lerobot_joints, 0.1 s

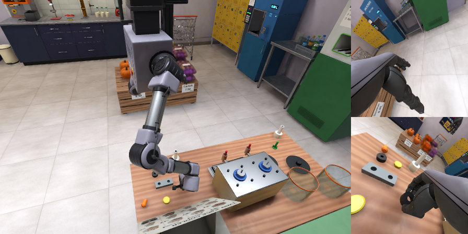R joints -46 41 98 86 -48 -103, 78 -382 60, -1 -1 -100, 22 97 -1, 31, tips 14 23 124, 22 69 125, 5 69 125, -11 40 59, -27 37 55. L joints -21 7 133 -14 -81 33, 339 340 292, 0 0 -100, -87 -50 0, 96, tips 15 12 123, 26 -105 124, 5 -106 125, -16 -106 122, -40 -102 103. Torso joints 607. Base. Camera -174 -871 1038, 28 72 -64, 94 -34 3
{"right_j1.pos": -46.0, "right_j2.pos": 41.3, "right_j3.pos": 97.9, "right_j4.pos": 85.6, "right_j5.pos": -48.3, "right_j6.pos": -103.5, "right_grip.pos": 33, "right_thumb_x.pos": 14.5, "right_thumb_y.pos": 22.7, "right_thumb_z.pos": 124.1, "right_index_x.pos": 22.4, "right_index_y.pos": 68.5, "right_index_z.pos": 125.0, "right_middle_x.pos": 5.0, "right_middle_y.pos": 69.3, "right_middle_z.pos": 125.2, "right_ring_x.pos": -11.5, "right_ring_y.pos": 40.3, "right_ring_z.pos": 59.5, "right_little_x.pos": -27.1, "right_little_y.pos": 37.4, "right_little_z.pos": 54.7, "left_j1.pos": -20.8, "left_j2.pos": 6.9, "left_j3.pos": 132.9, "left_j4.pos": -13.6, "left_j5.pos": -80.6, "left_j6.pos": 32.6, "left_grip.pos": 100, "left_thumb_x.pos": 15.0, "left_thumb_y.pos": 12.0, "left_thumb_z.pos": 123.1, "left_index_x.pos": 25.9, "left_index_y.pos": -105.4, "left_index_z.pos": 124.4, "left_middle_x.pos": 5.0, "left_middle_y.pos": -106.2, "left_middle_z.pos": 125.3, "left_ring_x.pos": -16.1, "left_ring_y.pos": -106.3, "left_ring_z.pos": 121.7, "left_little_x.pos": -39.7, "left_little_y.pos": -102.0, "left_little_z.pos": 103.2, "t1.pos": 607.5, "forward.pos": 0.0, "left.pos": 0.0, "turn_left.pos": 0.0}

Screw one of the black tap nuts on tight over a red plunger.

{"right_j1.pos": -48.1, "right_j2.pos": 46.2, "right_j3.pos": 108.4, "right_j4.pos": 82.0, "right_j5.pos": -46.8, "right_j6.pos": -91.8, "right_grip.pos": 17, "right_thumb_x.pos": 19.0, "right_thumb_y.pos": 59.7, "right_thumb_z.pos": 109.6, "right_index_x.pos": 20.9, "right_index_y.pos": 49.0, "right_index_z.pos": 119.0, "right_middle_x.pos": 5.0, "right_middle_y.pos": 48.8, "right_middle_z.pos": 117.2, "right_ring_x.pos": -11.5, "right_ring_y.pos": 41.3, "right_ring_z.pos": 57.1, "right_little_x.pos": -27.1, "right_little_y.pos": 38.4, "right_little_z.pos": 52.7, "left_j1.pos": -20.7, "left_j2.pos": 6.9, "left_j3.pos": 132.9, "left_j4.pos": -13.6, "left_j5.pos": -80.7, "left_j6.pos": 32.6, "left_grip.pos": 100, "left_thumb_x.pos": 15.0, "left_thumb_y.pos": 11.9, "left_thumb_z.pos": 123.1, "left_index_x.pos": 25.9, "left_index_y.pos": -105.4, "left_index_z.pos": 124.4, "left_middle_x.pos": 5.0, "left_middle_y.pos": -106.2, "left_middle_z.pos": 125.3, "left_ring_x.pos": -16.1, "left_ring_y.pos": -106.3, "left_ring_z.pos": 121.7, "left_little_x.pos": -39.7, "left_little_y.pos": -102.0, "left_little_z.pos": 103.2, "t1.pos": 607.4, "forward.pos": 0.0, "left.pos": 0.0, "turn_left.pos": 0.0}
